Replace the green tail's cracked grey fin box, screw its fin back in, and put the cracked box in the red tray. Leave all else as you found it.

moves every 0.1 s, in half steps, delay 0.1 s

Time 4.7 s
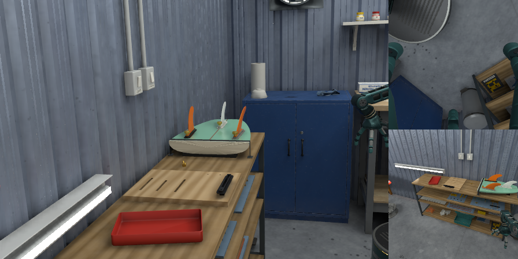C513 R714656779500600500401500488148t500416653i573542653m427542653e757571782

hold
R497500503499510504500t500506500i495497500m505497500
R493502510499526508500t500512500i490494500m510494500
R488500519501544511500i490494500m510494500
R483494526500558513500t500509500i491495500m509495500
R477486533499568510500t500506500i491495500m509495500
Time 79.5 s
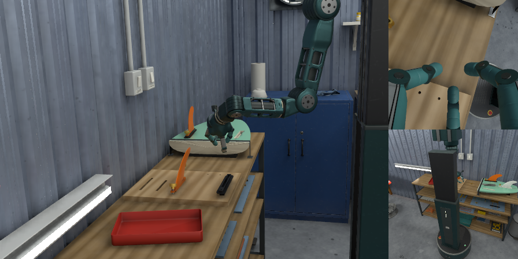C513 R522618668510581557596507474038t500473653i523514652m477513653e595571650

R500520374493460468500
R502520377493462470500
R500518387493466475500
R501514399493472477500
R501512418493478481500
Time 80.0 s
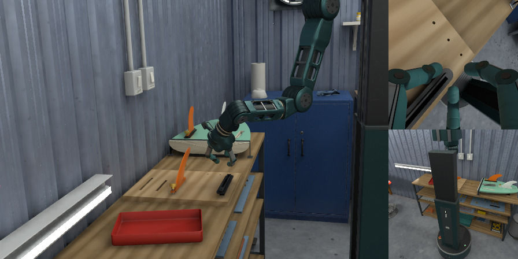C513 R521623638511581557598481507038t500473653i523514652m477513653e588569641

R502508440495484488500
R502504467496490492500
hold
hold
hold
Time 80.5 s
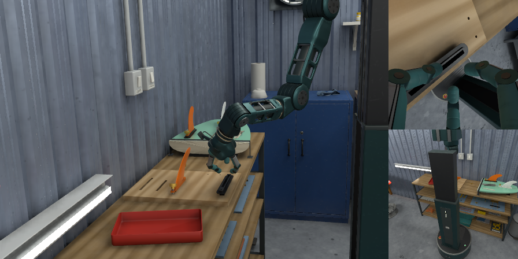C513 R522625624513582556593471521038t500473653i523514652m477513653e584565634

hold
hold
R498500499
R497500501
hold
hold
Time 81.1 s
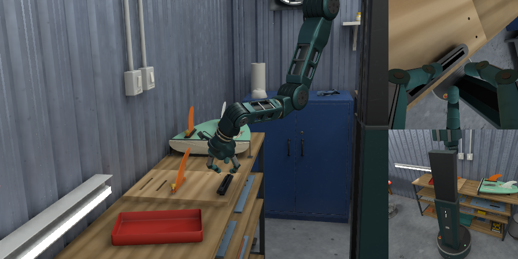C513 R521625624513582556593471521038t500473653i523514652m477513653e584565634

hold
R501518498500502500500
R501534498500504500500
R499538497502506501500
R499534497
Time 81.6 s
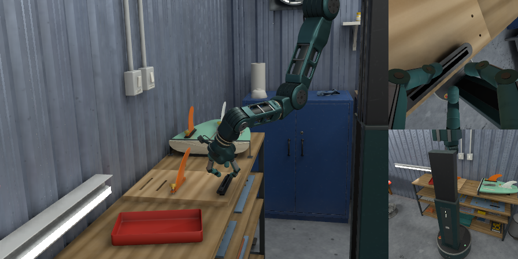C513 R521631624514582556594471518038t500473653i523514652m477513653e582564633

R499528497499502502500
R500522500t500503500i498499500m503498500
R500514500t500506500i496498500m505497500
R500508500
R500504500t500506500i496498501m505497500
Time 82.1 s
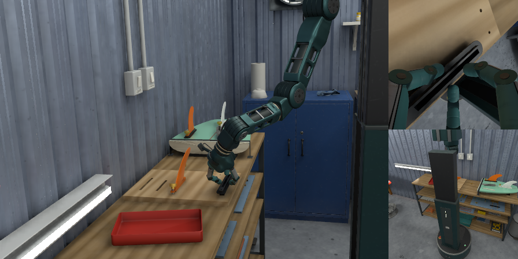C513 R521636624514582556594472517030t500478653i521512652m480512653e580563632

Ri496498500
Rt500501499i498499500m502499499
Rt500505498i495497498m508496497
Rt500509496i490494495m513493494
Rt500512495i487493493m516491492
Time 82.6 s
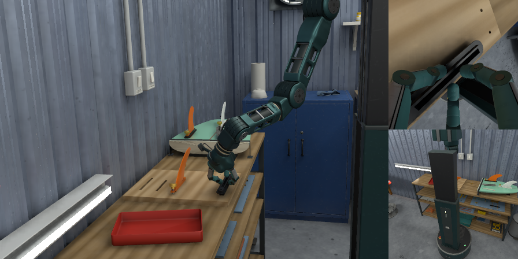C513 R521636624514582556594472517022t500480653i515508651m482511653e580563632

hold
R501498503i495497497
R501496503i499499500
R500494500t500509497i504502503m511494495
R500490500t500506498i508504504m508496497
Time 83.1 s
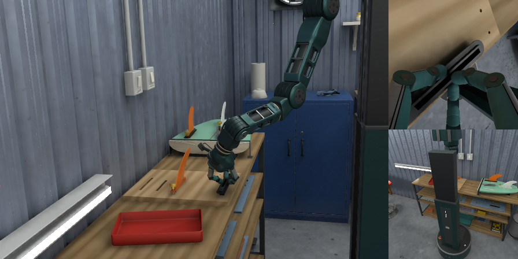C513 R521635624514582556594472517016t500480653i506503647m482510653e581564632

R500484500
R500476500m507496497
R500468500t500505498
R500466500
R500478500
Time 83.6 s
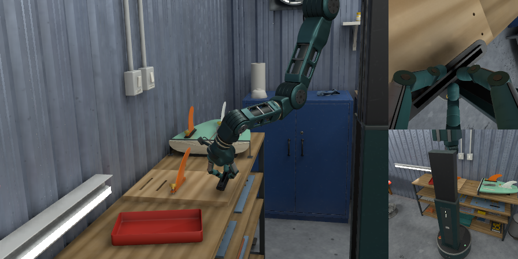C513 R521629624514582556594472517021t500480653i513507650m482510653e582564633

R500492500
hold
hold
R499496516499518502500
R497492535501538504500
R497490549501556504500
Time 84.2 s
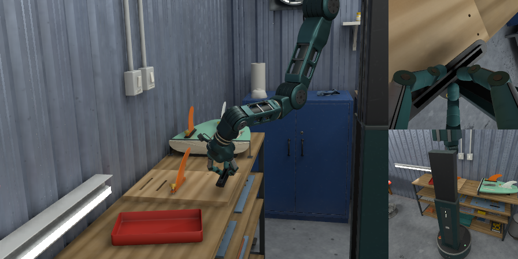C513 R521627626519582554596473508021t500480653i513507650m482510653e580564634

R497490562503568505500
R495488576504578508500
R495488587504586508500t500506497i499500500m508495496
R494486592506592508500
R494486599506594508500t500508497i498499499m510494495
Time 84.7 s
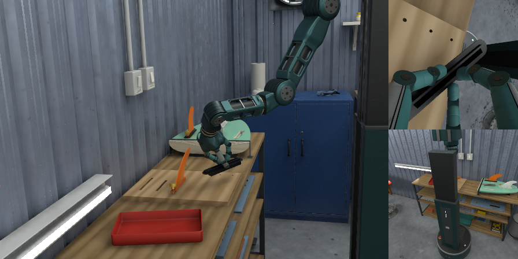C513 R521624645546583532578479442021t500480653i513507650m482510653e568559641

R493484607506594508500t500509496i497498498m511494494
R494482611505594506500t500510496i496498498m512493494
R491480613505596506500t500509496i498499499m511494495
R491480613506596508500t500510496i498499499m512493494
R493478615506594508500t500511495i498499499m514492493
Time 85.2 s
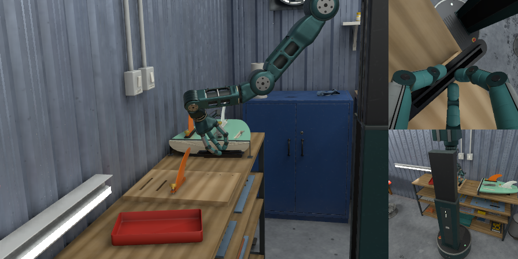C513 R520620671551586492510485402018t500480653i509505648m482510653e557553657

R493478615504594508500t500512494i496498498m515491492
R493476613504594508500
R495476614506594508500
R498476611507594511500t500512495
R499476609507594511500
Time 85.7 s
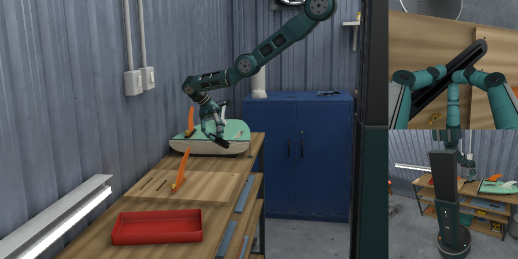C513 R518613705516590459423486438015t500480652i506503646m482510653e551536691

R502480606505594510500t500511495i502501501m513493493
R503480602505594510500t500512495i501500501m514492493
R506484600503596509500m515491492
R507488597503596509500t500511496i501501501m513493494
R508490593502596507500t500512495i500500499m514492493
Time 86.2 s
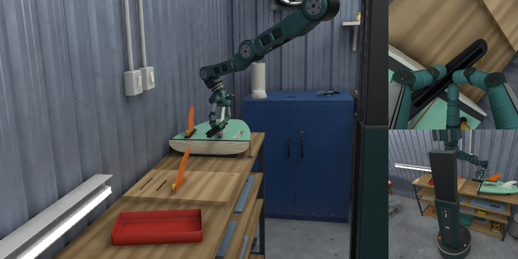C513 R518608734472591469405478522016t500480653i507504647m482510653e562527712

R513496586500596506500i499499499m515492492
R514496580498596506500t500508496i503502501m510494495
R520500569498594508500t500507497i505503503m508495496
R525500558500592506500t500505498i507504504m506496497
R532500546501592504500t500507497i503502502m508495496
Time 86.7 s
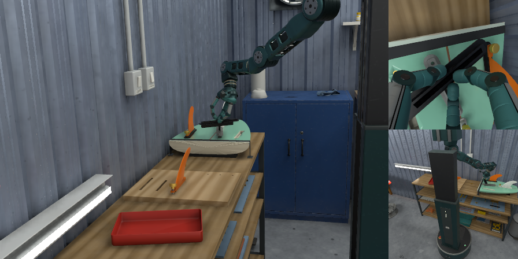C513 R523607757454589505460474588018t500480653i510506648m482510653e578541713

R535500536503594505500t500506498i502501501m507496497
R539502529505596506500t500507497m508495496
R541502522506596508500t500508497i498499499m509495496
R543502516506596508500t500509496i497498498m511494495
R545506510503594505500t500510496i496498498m512493494
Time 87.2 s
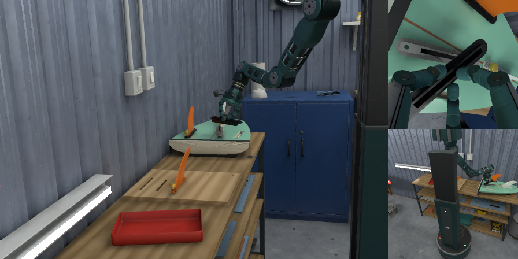C513 R534607766472586544546472584020t500480653i512507650m482510653e590560697

R542510505503588505500t500511495i496497497m514492493
R537514501502580507500t500508497i501501501m509495496
R535516501502572507500t500507497i503502501m508495496
R530520499503558505500t500506498i505503503m507496497
R521522498501544503500
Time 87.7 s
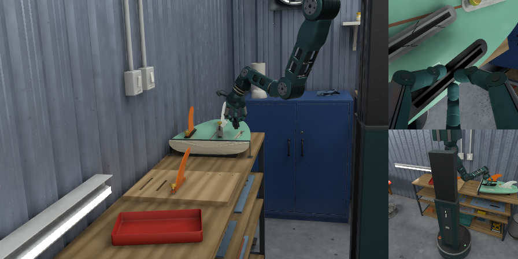C513 R545610768504584553591475533018t500480653i510506648m482510653e593565687

R513526498500526500500
R504528499
R501520498
hold
R500500500
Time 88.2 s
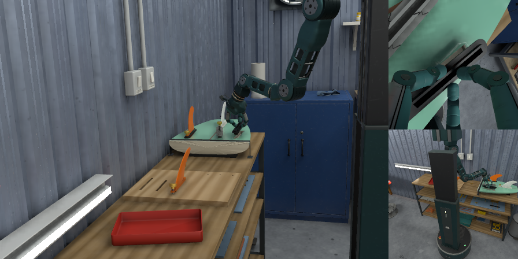C513 R548617767515584552596475513021t500480653i513507650m482510653e593566685

hold
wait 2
R500510500499500502500
R500518500497500503500
R502518501
R499514502
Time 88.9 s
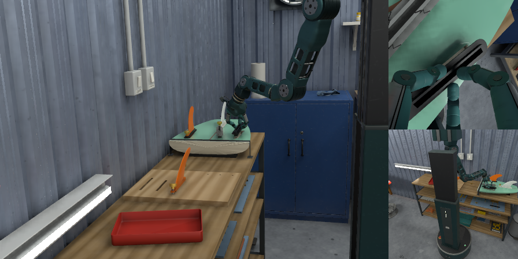C513 R548619767514585551596476513021t500480653i513507650m482510653e594566685

R498510499
R499508496
R499506496
R497504495
R499504496497500501500
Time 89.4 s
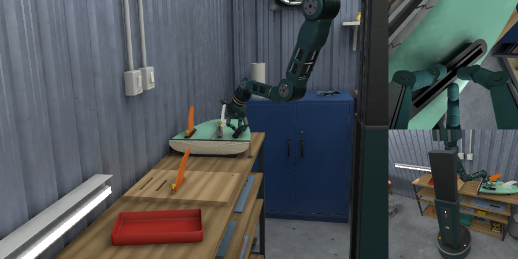C513 R548622767514585551596477513021t500480653i513507650m482510653e594566685

R501504498
R501506503496500501500
R501508504496500501500
R501508504495500503500
R501506504495500503500
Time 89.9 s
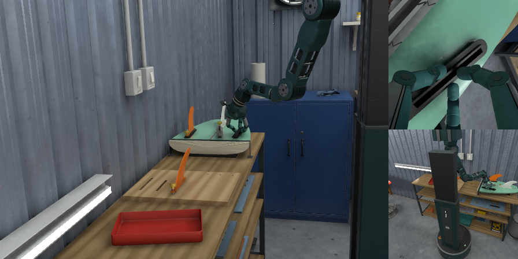C513 R548623767513587548597478514021t500480653i513507650m482510653e593566686

hold
hold
R501504503
R499506502
R499506502
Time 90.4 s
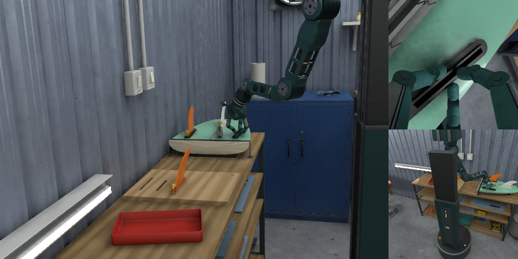C513 R548625767512588546597479514021t500480653i513507650m482510653e593565687

R501506503t500506497i499500499m508496496
Rt500503498i502501500m505497497
R499500502t500498499i507504502m499501499
R499496502t500494500i510506503m495503500
R500494500t500493500m494503500
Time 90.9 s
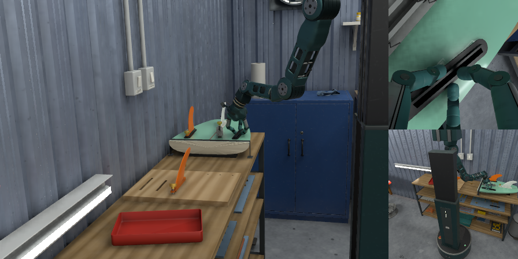C513 R548625767512588546597479514025t500479652i516509651m482511652e593565688

R501496498t500495500m495503500
R501496498498500499500m498501500
hold
hold
hold
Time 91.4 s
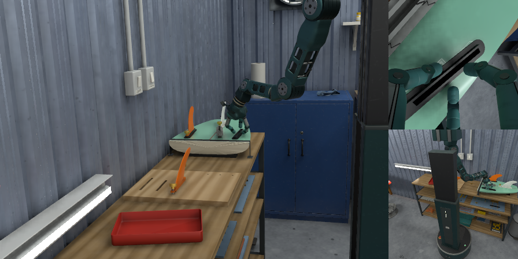C513 R548624767512588546597479514037t500473652i522513653m477513652e593565688

R500494500
R500488500
R501484498
R499478497501498498500
R492474493497488495500
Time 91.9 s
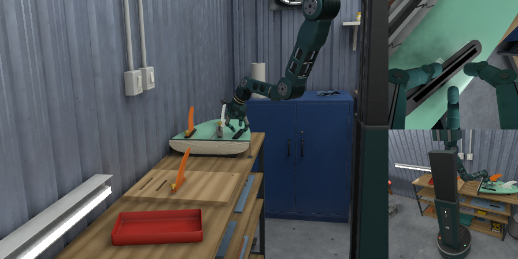C513 R548621767512588546597479515037t500473652i523513653m477513652e593565687

R483472488491474489500
R473470481488462484500
R462470473486450479500
R456472467484440472500
R450474461485430468500
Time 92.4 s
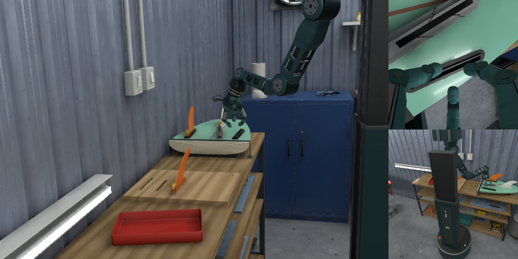C513 R540613761510591540578467554037t500473652i523513653m477513652e586560694

R445478455486422466500
R440482450486418464500
R437490442489414463500
R432498436491412463500
R432504430492412466500
